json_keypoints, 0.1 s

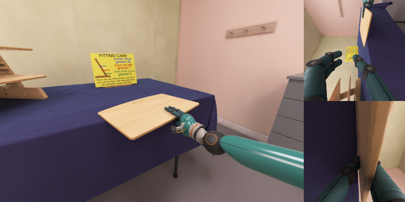R 626 -347 -8, 100 5 -2, 2 0 100, 3, tips 0 8 149, 12 28 158, -12 28 158. L 454 176 109, 68 -73 -1, 2 3 -100, 25, tips 0 4 152, 12 -38 147, -12 -38 147. Base. Head -26 19. Camera 184 -40 242, 85 -41 -32, -43 -90 0
{"right": {"points": [506.0, -353.0, -5.9, 625.6, -347.1, -19.2, 626.0, -347.1, 3.7], "thumb": [0.0, 8.3, 149.5], "index": [11.5, 28.1, 157.9], "middle": [-11.5, 28.5, 157.9]}, "left": {"points": [372.1, 264.0, 110.6, 454.3, 176.9, 87.1, 453.6, 175.6, 131.7], "thumb": [0.0, 3.9, 152.5], "index": [11.5, -37.8, 146.8], "middle": [-11.5, -37.8, 146.8]}, "base": [0.0, 0.0, 0.000], "head": [-0.447, 0.326]}

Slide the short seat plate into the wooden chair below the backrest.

{"right": {"points": [498.5, -344.3, -4.9, 617.0, -325.4, -14.4, 616.9, -325.4, 5.6], "thumb": [0.0, 59.7, 103.8], "index": [11.5, -28.0, 138.4], "middle": [-11.5, -23.5, 140.9]}, "left": {"points": [363.0, 240.2, 87.4, 446.2, 154.2, 63.0, 446.0, 153.1, 107.8], "thumb": [0.0, 3.3, 152.2], "index": [11.5, -38.1, 146.5], "middle": [-11.5, -37.7, 146.8]}, "head": [-0.448, 0.326]}
